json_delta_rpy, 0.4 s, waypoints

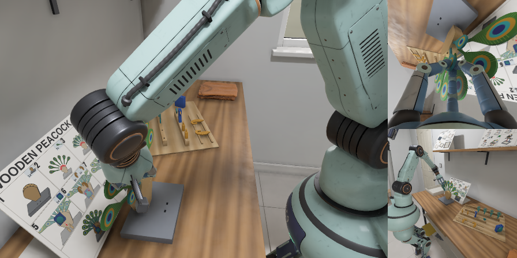R 476 80 223, 16 -53 -83, 99 9 13, 0, tips 0 -11 146, 4 4 146, -5 4 146. Base. Camera 301 469 595, 9 -85 -52, -99 -11 2

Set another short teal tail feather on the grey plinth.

{"arm": {"position": {"x": 1.7, "y": -6.5, "z": -5.5}, "rotation": {"roll": 0.1, "pitch": -0.2, "yaw": 0.3}, "grip": 0.25, "thumb": {"thumb_x": 0.0, "thumb_y": 27.8, "thumb_z": -19.0}, "index": {"index_x": -31.2, "index_y": -19.2, "index_z": -30.0}, "middle": {"middle_x": 30.4, "middle_y": -18.4, "middle_z": -29.8}}, "base": {"forward": 0.0, "left": -0.1, "turn_left": 0.0}}
